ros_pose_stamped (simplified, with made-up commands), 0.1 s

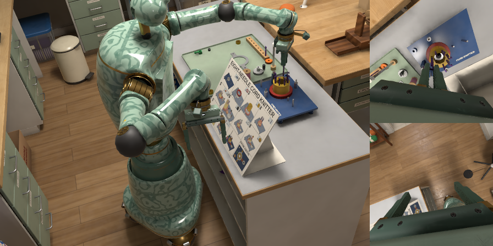R 344 -399 283, 10 -40 -91, -96 -26 1, 110. L 631 194 191, 0 0 -100, -33 -94 0, 11. Base. Camera 512 -1316 1241, -18 71 -68, 98 13 -12
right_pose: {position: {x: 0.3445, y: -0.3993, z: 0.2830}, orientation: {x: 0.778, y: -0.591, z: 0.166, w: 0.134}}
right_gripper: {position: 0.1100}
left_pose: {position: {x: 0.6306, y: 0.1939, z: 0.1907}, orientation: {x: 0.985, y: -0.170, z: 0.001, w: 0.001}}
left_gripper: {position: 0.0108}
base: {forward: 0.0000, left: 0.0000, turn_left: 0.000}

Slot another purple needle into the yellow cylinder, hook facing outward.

right_pose: {position: {x: 0.3445, y: -0.3991, z: 0.2831}, orientation: {x: 0.778, y: -0.591, z: 0.166, w: 0.134}}
left_pose: {position: {x: 0.6312, y: 0.1938, z: 0.1811}, orientation: {x: 0.985, y: -0.171, z: 0.001, w: 0.001}}
left_gripper: {position: 0.0062}
base: {forward: 0.0002, left: 0.0000, turn_left: 0.000}
